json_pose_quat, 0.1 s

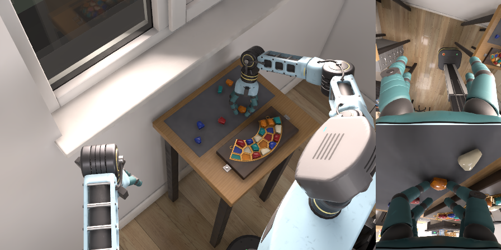R 423 -395 23, -16 37 -92, -91 -41 0, 29, tips 19 -23 131, 19 23 131, -19 20 130, -19 -19 130. L 457 219 390, 0 0 -100, 0 -100 0, 112, tips 19 66 131, 19 -66 131, -19 -66 131, -19 66 131. Base. Camera 131 406 1366, 27 -41 -87, -81 -58 2
{"right": {"position": [0.423, -0.395, 0.023], "rotation": [0.111, -0.821, 0.532, 0.172], "gripper": 0.029, "thumb": [0.019, -0.023, 0.131], "index": [0.019, 0.023, 0.131], "middle": [-0.019, 0.020, 0.130], "ring": [-0.019, -0.019, 0.130]}, "left": {"position": [0.457, 0.219, 0.390], "rotation": [0.000, 1.000, 0.000, -0.001], "gripper": 0.112, "thumb": [0.019, 0.066, 0.131], "index": [0.019, -0.066, 0.131], "middle": [-0.019, -0.066, 0.131], "ring": [-0.019, 0.066, 0.131]}, "base": [0.000, 0.000, 0.000]}

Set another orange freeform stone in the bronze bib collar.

{"right": {"position": [0.424, -0.395, 0.027], "rotation": [0.112, -0.821, 0.532, 0.173], "gripper": 0.013, "thumb": [0.019, -0.019, 0.130], "index": [0.019, 0.017, 0.129], "middle": [-0.019, 0.017, 0.130], "ring": [-0.019, -0.017, 0.130]}}
